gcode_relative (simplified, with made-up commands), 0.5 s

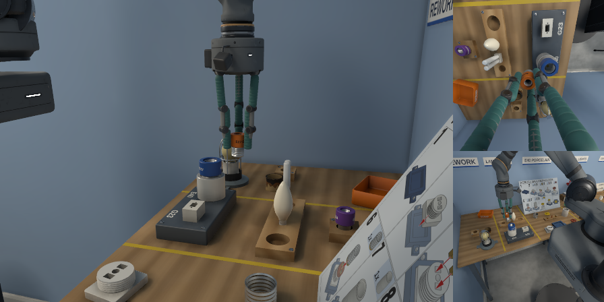R 514 248 155, -1 0 -100, -77 -64 1, 32. Camera 687 -436 326, -27 93 -26, 96 27 -2

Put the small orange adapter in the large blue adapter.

G91 G1 X-49.7 Y-7.3 Z14.2 A0.5 B0.2 C48.1 S29.2
